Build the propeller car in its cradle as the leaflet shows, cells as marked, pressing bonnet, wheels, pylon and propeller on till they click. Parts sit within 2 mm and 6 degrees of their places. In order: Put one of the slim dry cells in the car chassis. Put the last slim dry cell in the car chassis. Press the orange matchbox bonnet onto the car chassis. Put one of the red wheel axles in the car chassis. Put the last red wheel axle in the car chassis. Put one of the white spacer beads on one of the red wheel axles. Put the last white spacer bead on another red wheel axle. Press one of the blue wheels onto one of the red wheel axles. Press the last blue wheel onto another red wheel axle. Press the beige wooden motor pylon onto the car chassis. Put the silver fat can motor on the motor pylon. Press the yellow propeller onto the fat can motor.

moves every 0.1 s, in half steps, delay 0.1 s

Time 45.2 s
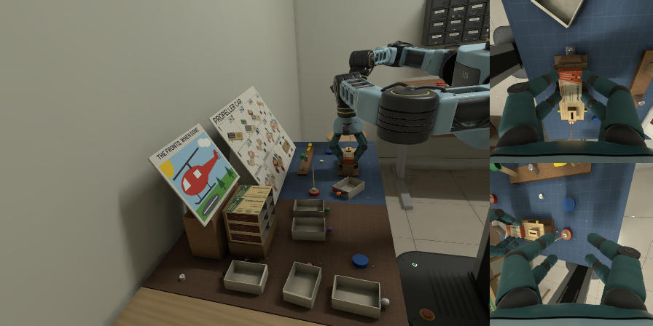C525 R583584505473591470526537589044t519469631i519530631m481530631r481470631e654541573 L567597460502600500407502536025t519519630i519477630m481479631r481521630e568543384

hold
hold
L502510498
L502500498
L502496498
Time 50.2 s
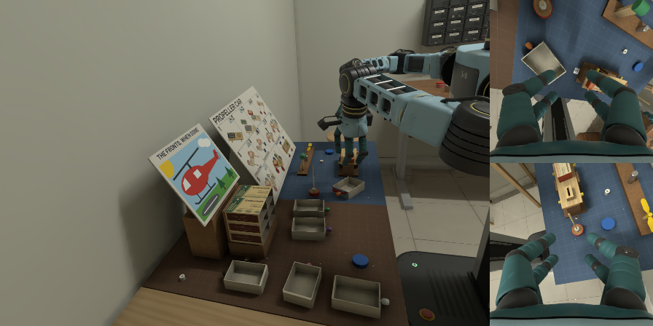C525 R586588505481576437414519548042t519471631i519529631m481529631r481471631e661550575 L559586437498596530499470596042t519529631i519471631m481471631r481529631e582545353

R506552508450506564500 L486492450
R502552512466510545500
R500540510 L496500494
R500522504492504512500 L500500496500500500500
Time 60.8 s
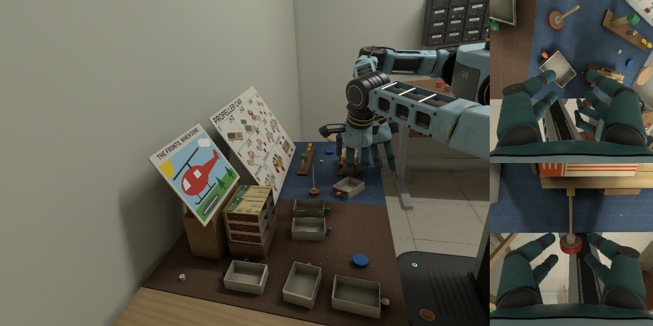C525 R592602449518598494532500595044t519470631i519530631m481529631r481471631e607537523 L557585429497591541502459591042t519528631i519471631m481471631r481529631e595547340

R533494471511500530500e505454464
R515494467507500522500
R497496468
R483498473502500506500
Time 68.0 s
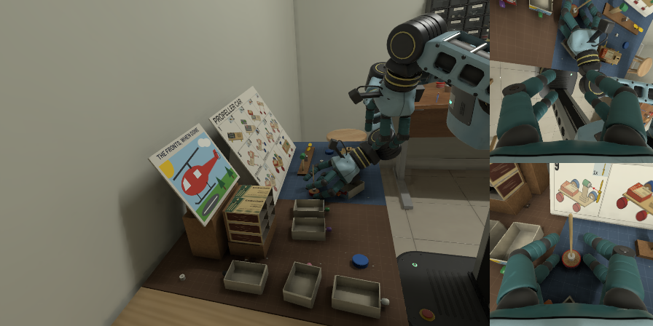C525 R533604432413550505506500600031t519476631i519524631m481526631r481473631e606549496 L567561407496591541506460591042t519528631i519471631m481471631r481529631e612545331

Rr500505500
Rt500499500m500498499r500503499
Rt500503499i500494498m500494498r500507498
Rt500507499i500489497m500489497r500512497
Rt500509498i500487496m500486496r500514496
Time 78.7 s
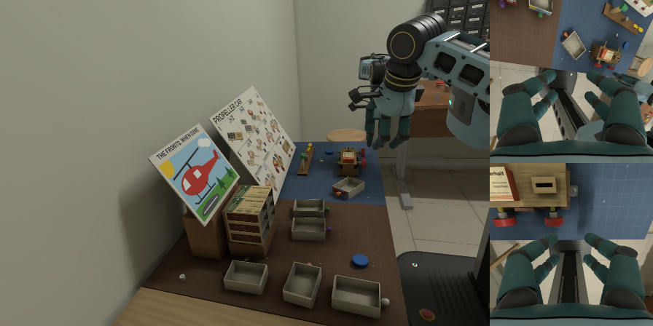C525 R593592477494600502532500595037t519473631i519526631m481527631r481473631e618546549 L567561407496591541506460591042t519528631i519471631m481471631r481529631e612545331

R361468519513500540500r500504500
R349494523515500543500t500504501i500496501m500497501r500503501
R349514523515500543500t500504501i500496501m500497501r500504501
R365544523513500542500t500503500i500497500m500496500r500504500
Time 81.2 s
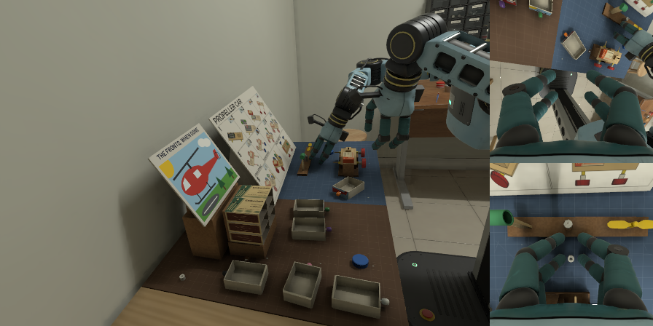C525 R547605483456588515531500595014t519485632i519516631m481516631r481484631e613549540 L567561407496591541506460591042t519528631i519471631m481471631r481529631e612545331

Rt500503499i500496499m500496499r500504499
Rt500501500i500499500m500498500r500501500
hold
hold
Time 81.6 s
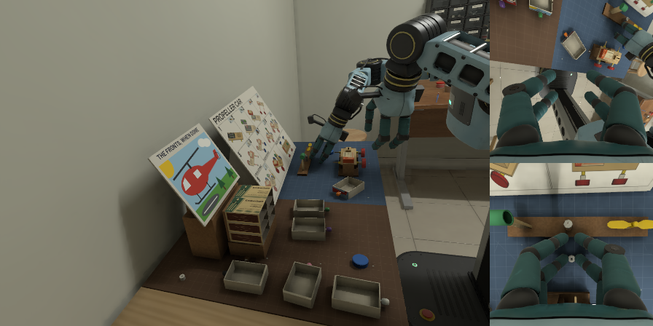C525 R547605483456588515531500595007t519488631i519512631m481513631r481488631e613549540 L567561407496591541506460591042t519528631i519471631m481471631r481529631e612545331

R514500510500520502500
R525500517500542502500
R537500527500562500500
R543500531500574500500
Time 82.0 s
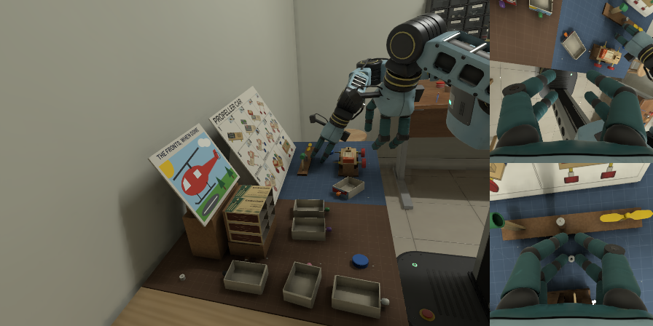C525 R550605485457588521544500590008t519488631i519512631m481513631r481487631e612549540 L567561407496591541506460591042t519528631i519471631m481471631r481529631e612545331

R549500532500578500500
R553500534500580500500r500501500
R557500534500578500500e496494492
R561500534502570500500e498474496 Le500500498
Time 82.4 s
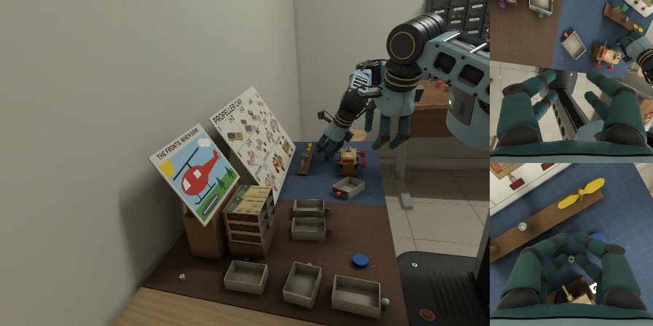C525 R558605491470588536578501562008t519488631i519512631m481512631r481487631e612550538 L567561407496591541506460591042t519528631i519471631m481471631r481529631e612545331

R563500540502546498500e509460516
R564500548502516498500
R552500554500482498500
R536500555500454498500
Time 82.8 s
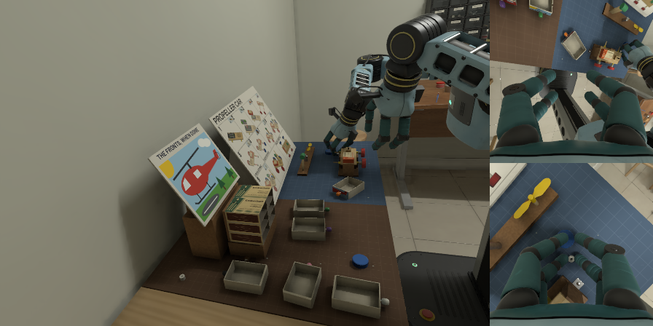C525 R568605498479588542590501543008t519488631i519512631m481512631r481487631e613545541 L567561407496591541506460591042t519528631i519471631m481471631r481529631e612545331

R520500553500440498500r500501499
R508500548502440498500
R501500540502450500500
R499500530502462500500
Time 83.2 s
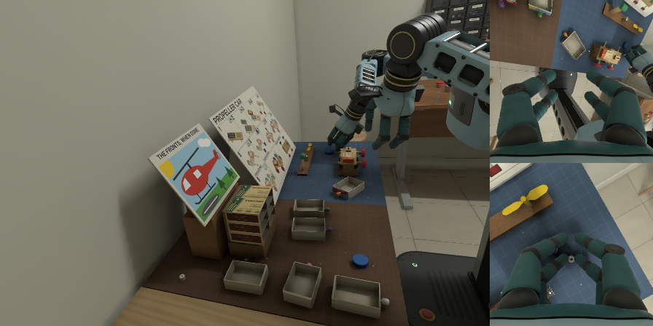C525 R570605506467588534572500569008t519488631i519512631m481512631r481488631e622543553 L567561407496591541506460591042t519528631i519471631m481471631r481529631e612545331

R501500518500476500500r500501500
hold
hold
hold
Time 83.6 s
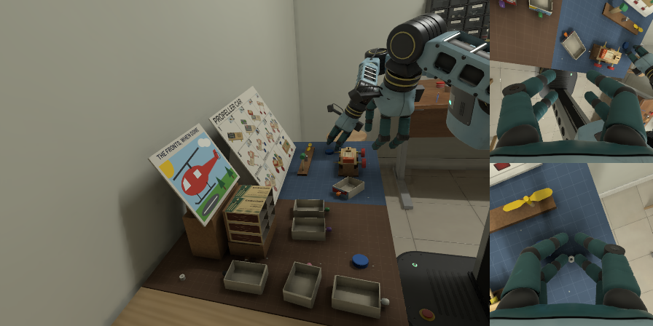C525 R570605509463588529562500578008t519488631i519512631m481512631r481487631e627543558 L567561407496591541506460591042t519528631i519471631m481471631r481529631e612545331

hold
Rt500494500i500506500m500507501r500495500
Rm500508501r500494500
Rm500508501r500494500
Rm500507500r500497500
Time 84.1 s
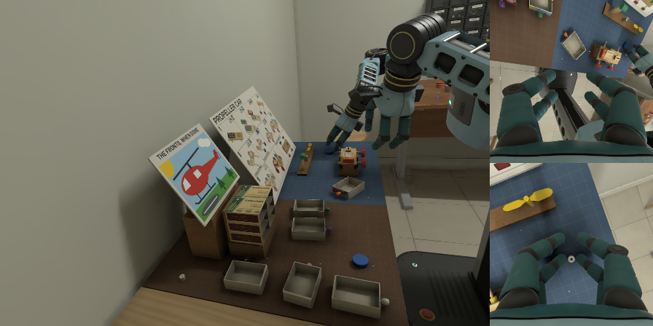C525 R570605509463588529562500578017t519483631i519517631m481516631r481483631e627543558 L567561407496591541506460591042t519528631i519471631m481471631r481529631e612545331

Rr500499500
hold
hold
hold
R502482502500486500500m500500501
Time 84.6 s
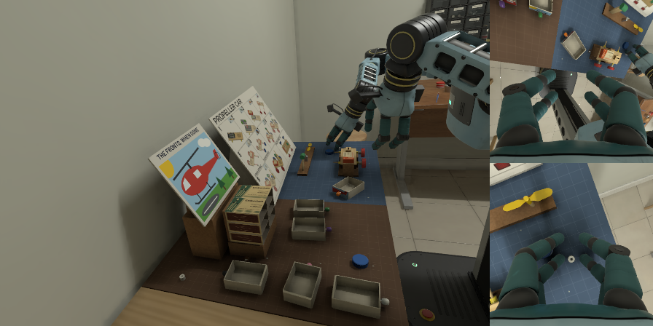C525 R570605509463588529562500578020t519482631i519518631m481521631r481482631e627543558 L567561407496591541506460591042t519528631i519471631m481471631r481529631e612545331

R502466502500470500500
R504460504500442500500m500498500
R504468504500418500500m500497500
R504476504500402500500
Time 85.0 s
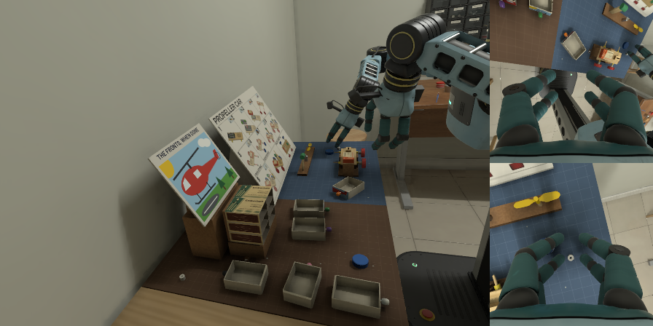C525 R570601509459588523550500587020t519482631i519518631m481521632r481482631e631541561 L567561407496591541506460591042t519528631i519471631m481471631r481529631e612545331

R504480506500396502500e584500549
R504482506498394504500e584504543
R504482506498394508500e579504535
R504484504494394514500
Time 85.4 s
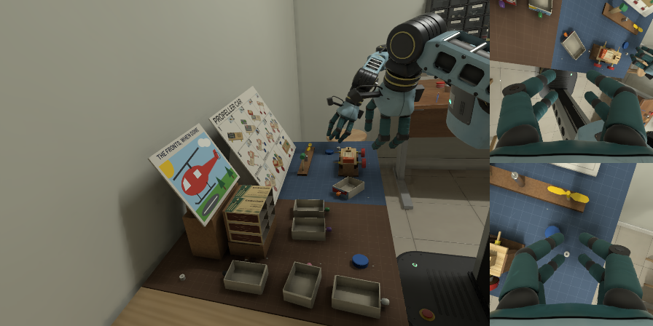C525 R570597509453588498494499600020t519482631i519518631m481518632r481482631e644541569 L567561407496591541506460591042t519528631i519471631m481471631r481529631e612544331

R504484504489396522500
R506484504479400529500
R508486504467406535500
R512500502450430548500
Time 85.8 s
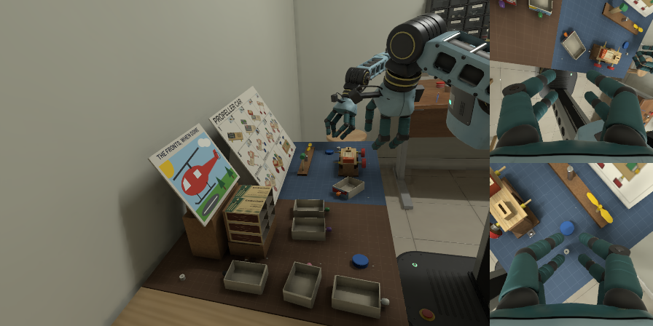C525 R571595508456583465438500579020t519482631i519518631m481518632r481482631e656544574 L567561407496591541506460591042t519528631i519471631m481471631r481529631e612545331

R514516500436458554500
R512534504442484548500
R508542508455498534500
R506534506475502519500
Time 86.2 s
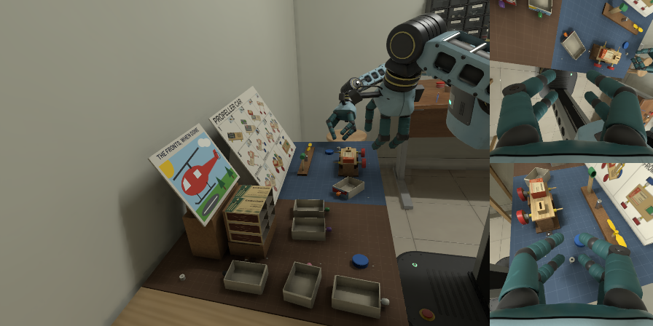C525 R573596507455554429416500554020t519482631i519518631m481518632r481482631e667553576 L567561407496591541506460591042t519528631i519471631m481471631r481529631e612545331

hold
R502508500
hold
R502500500
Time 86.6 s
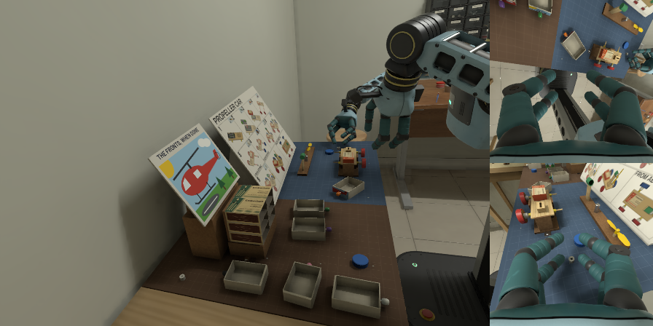C525 R574600508450543424416500555020t519482631i519518631m481518632r481482631e670557576 L567561407496591540506460591042t519528631i519471631m481471631r481529631e612545331

hold
R500502498
R498510494
R496516490
R496520492
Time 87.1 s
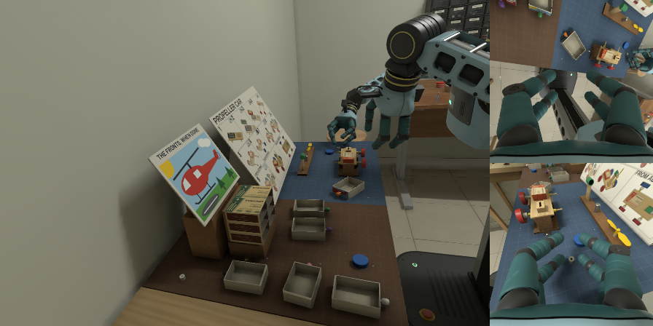C525 R573601507450542424416500555020t519482631i519518631m481518632r481482631e670557576 L567561407496591540506460591042t519528631i519471631m481471631r481529631e612545331

R498518494
R500514496
R502510498
hold
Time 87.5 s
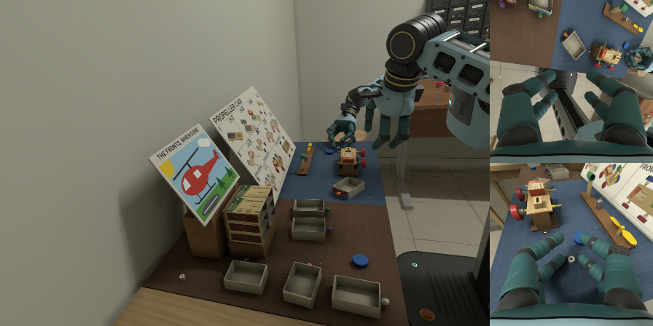C525 R572604506450542424416500555020t519482631i519518631m481518632r481482631e668559575 L567561407496591540506460591042t519528631i519471631m481471631r481529631e612545331

hold
Rm500500499
Rt500506500i500494500m500494500r500505500
Rm500494500
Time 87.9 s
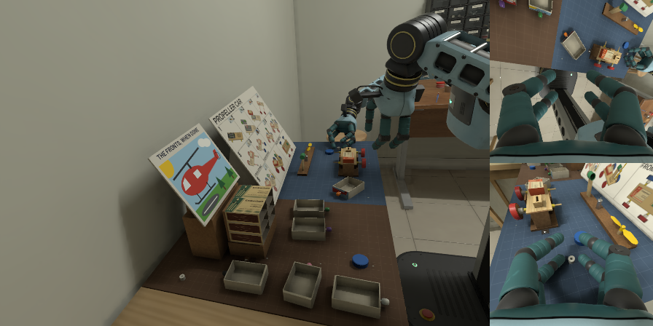C525 R573604506450542424416499555020t519483631i519518631m481519631r481482631e668559575 L567561407496591541506460591042t519528631i519471631m481471631r481529631e612545331

Ri500494500
Rt500502499i500498499m500496498r500502499
Rt500503499i500496499m500494498r500504499
Rt500500499i500499500m500495499r500503500
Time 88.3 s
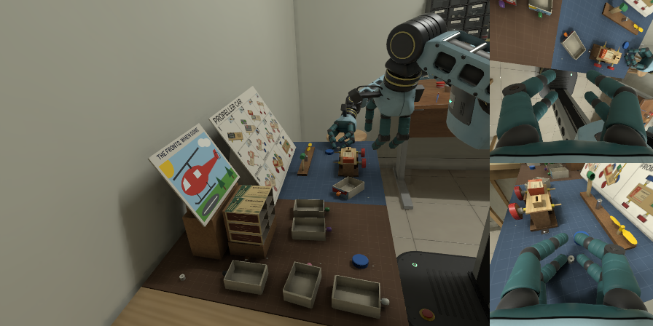C525 R572604506450542424416499555008t519489631i519512631m481516632r481485631e668559575 L567561407496591540506460591042t519528631i519471631m481471631r481529631e612545331

Rt500499500m500495499r500504500
Rm500497500
Rm500497500r500503500
hold
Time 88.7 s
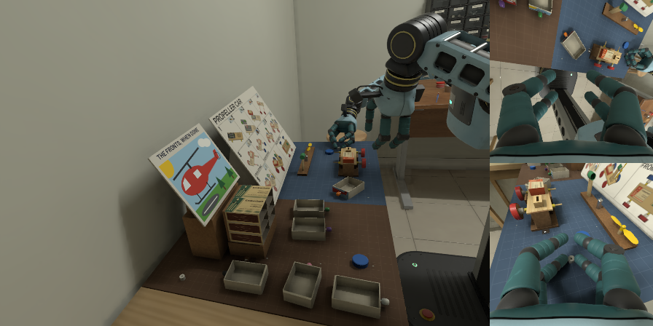C525 R573604506450542424416500555007t519488631i519511631m481512631r481487631e668559575 L568561407496591541506460591042t519528631i519471631m481471631r481529631e612545331

R500498500r500504500 L504496506t500495500i500504500m500505500r500495500
R496468498 L515482532500502500500
R490434494500500502500 L532464563500504500500t500495500i500504500m500505500r500495500
R480396487504498512500r500504499e492464504 L549458600500510500500t500495500i500504500m500505500r500495500
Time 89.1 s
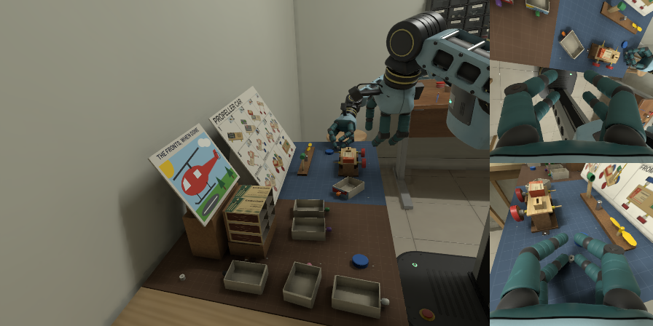C525 R572602506450542424416500555007t519488631i519511631m481512632r481488632e668559575 L568559410497591540507460591034t519524631i519473631m481474631r481525631e611544332

R471378483511492524500m500497499 L564464630500516500500t500495500i500504500m500505500r500495500
R465372479517486535500r500503498 L573476648502522500500t500495500i500504500m500505500r500496500e389462582
R459380477521484535500 L577494653502524498500t500495500i500504500m500505500r500495500e391458598
R447408476512490502500m500497498r500503498 L575522652506526496500t500495500i500504500m500505500r500496500e405468601
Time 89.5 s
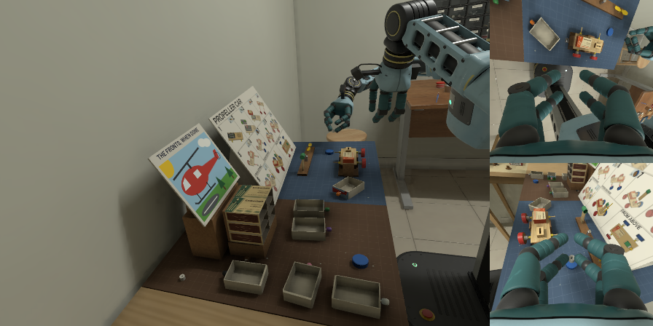C525 R567582503448541425415485550007t519488631i519511631m481512632r481488632e666553576 L578554431500592540515461591024t519518631i519478631m481480631r481520631e595540341

R437440476501500460500 L571552642508526496500t500495500i500504500m500505500r500496500
R433486476491512422500 L560590622510522494500t500495500i500504500m500505500r500496500
R437520476491522404500 L549622598512518492500t500495500i500504500m500505500r500496500
R447542476494530396500e382460444 L541646575512512492500t500495500i500504500m500505500r500496500
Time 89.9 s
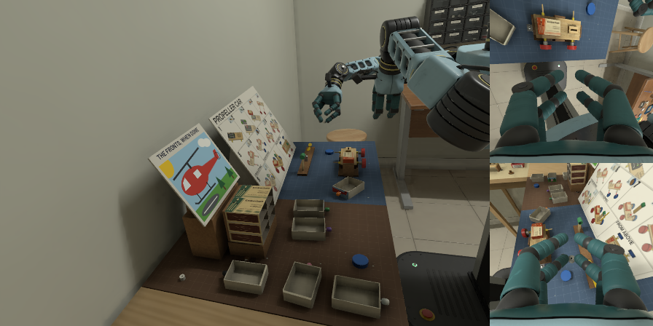C525 R557574499460552425413505550007t519488631i519511631m481512631r481488631e651548573 L589563454508591541526458587013t519512631i519483631m481486631r481515631e580536358

R457548473498536394500m500496499e386460434 L532656559512508492500t500495500i500504500m500505500r500496500
R467548469504540396500e393460426 L526656549512504494500t500495500i500504500m500505500r500496500
R475548467508544396500 L517646543510502494500t500496500i500504500m500505500r500496500
R485544464513546398500 L505610534i500504500m500505500r500496500
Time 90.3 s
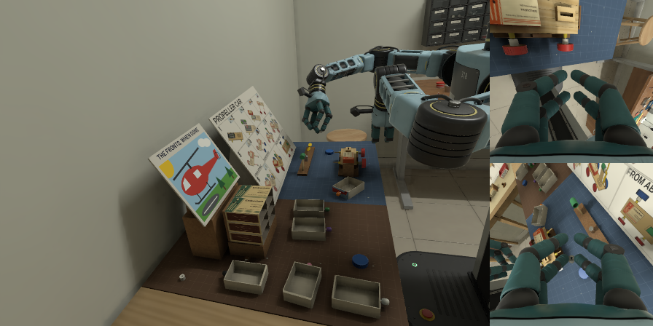C525 R550583495483569430443551564007t519488631i519511631m481512631r481488631e633542563 L593589465514588545528452583002t519506631i519487631m481492631r481511631e574546364

R495542462517548399500 L491570524i500504500r500496500
R505538458521550403500 L488536512i500504500r500495500
R512538456525550407500 Li500504500
R521548461523540425500 Li500505500
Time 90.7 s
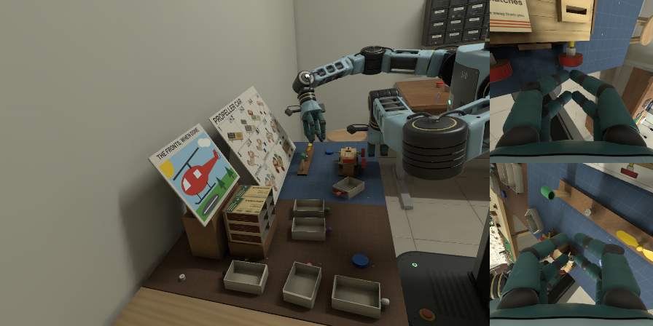C525 R549590489509578438498563578007t519488631i519511631m481512631r481488631e618539548 L592600469516587547527450582000t519505631i519490631m481494632r481508632e573553368

R525560469518528445500 L500500500t500498499i500502499m500503499r500497499
R523558481511516470500 Lt500496498i500505497m500507497r500493497
R518548489506508486500
R512528496 Li500505498
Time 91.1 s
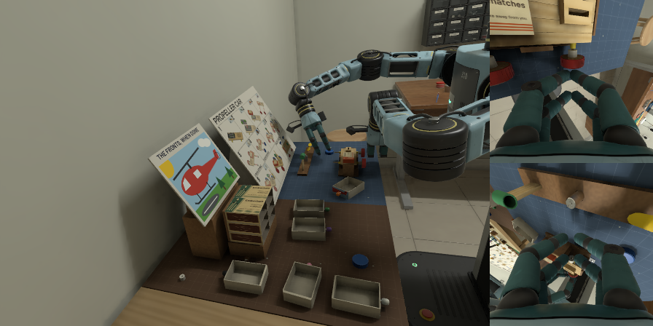C525 R553600484524579443528551581007t519488631i519511631m481512631r481488631e612542538 L592601469516587547527450582000t519504631i519492631m481494632r481507632e573554368

R506514498
hold
hold
Lm500506497r500495497
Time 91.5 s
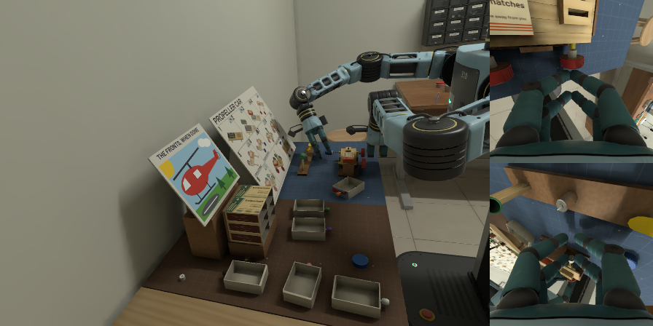C525 R554602483524579443530550582007t519488631i519511631m481512631r481488631e612543538 L592601469516587547527450582000t519504631i519492631m481494632r481507632e573554368

Rr500504499
R504498498500498502500 L498500502
R504496496500494502500 L492500504i500504498
R502496494500494502500m500496499 L490498506t500497499m500505498
Lr500495498
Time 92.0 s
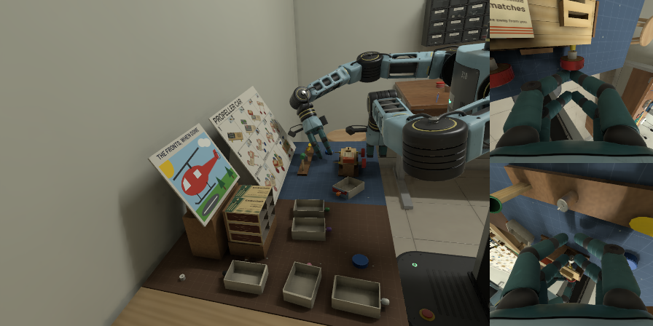C525 R554602483525579444528550582007t519488631i519511631m481512631r481488631e612543538 L591601469516587547527450582000t519504631i519492631m481495631r481507631e573554368

R502500498500498502500
Rr500504498 Lt500498499
Lm500504498
hold
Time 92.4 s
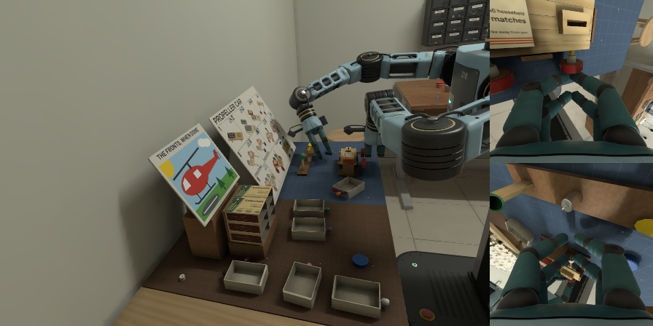C525 R554602483525579444526550582007t519488631i519511631m481512631r481488631e611543537 L590601470516587547527450582000t519504631i519491631m481495631r481507631e573554368

hold
Rm500495498 Lr500496498
Rr500503499
hold
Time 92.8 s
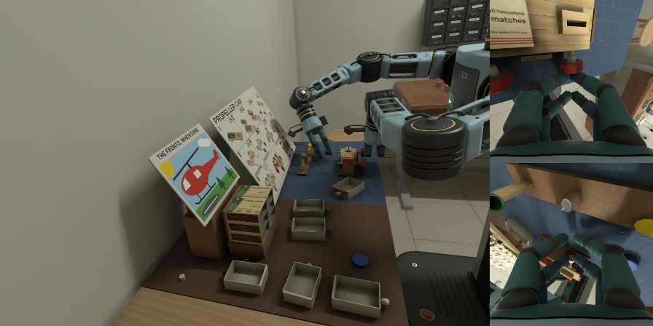C525 R554602483525579444526550582007t519488631i519511631m481512631r481489631e611543537 L590601470516587547527450582000t519504631i519491631m481494631r481507631e573554368

hold
hold
hold
Rm500496498
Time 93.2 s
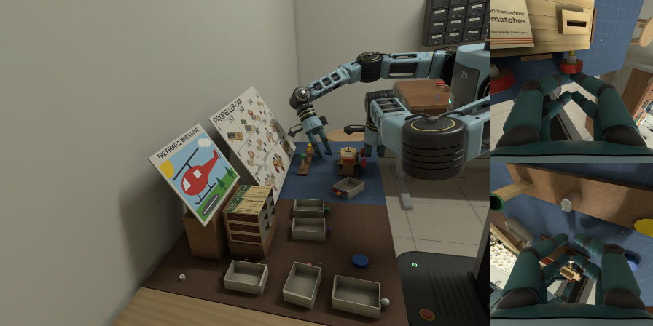C525 R554602483525579444526550582007t519488631i519511631m481512631r481488631e611543537 L590601470516587547527450582000t519504631i519491631m481494631r481507631e573554368

R504498498500498500500
R506498496500496502500 Li500503498
R510496496500494502500r500504499
R512498496 Lm500503498r500496498
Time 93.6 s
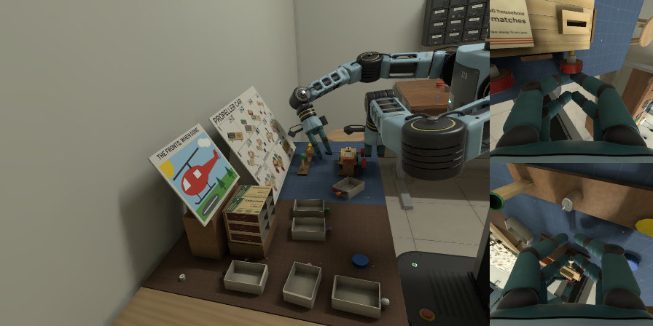C525 R554602482525579444525550583007t519488631i519511631m481511631r481488631e611543537 L590601470516587547527450582000t519504631i519491631m481494631r481507631e573554368

R514498496
R516498495e504490506 Li500504499
R520498495
R522498495m500497499
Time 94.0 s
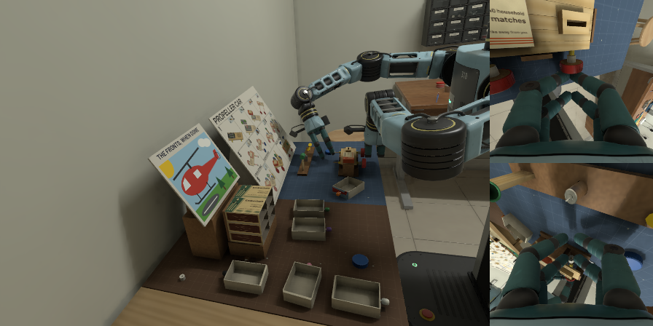C525 R556602482526579445523550583007t519488631i519511631m481511631r481488631e612542538 L590601470516587547527450582000t519504631i519491630m481494631r481507631e573554368

R518498495
Rr500505498
R508498498
Lr500497498
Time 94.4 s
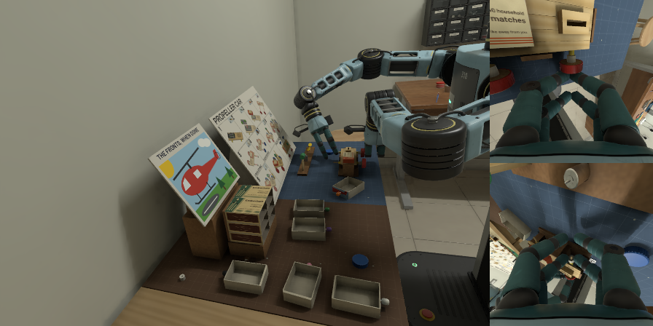C525 R558602481526579445523550583007t519488631i519511631m481511631r481488631e613541540 L590601470516587547527450582000t519504631i519491631m481494631r481507630e573554368

hold
Rm500497499
hold
hold
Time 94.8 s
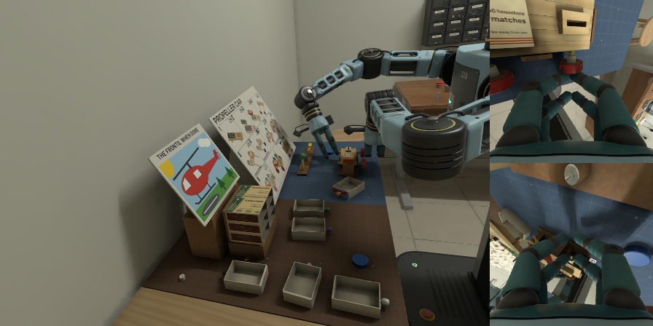C525 R559602481526579445523550583007t519488631i519511631m481512631r481488631e613541540 L590601470516587547527450582000t519504631i519491631m481494630r481507630e573554368

Rm500496500
hold
hold
Lt500499499
